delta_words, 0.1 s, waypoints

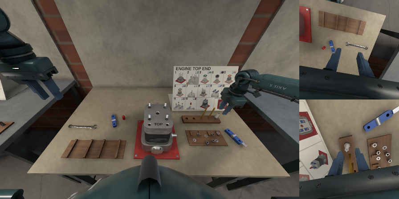R 419 420 387, 0 100 -1, -2 -1 -100, 29. L -333 212 263, 1 100 -1, -100 1 3, 40. Base. Head 0 41. Camera 528, 0 66 75, 100 0 0

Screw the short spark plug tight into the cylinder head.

R right 2 down 9 away 2 tipaway 0 L down 1 away 1 B500500500 E498497
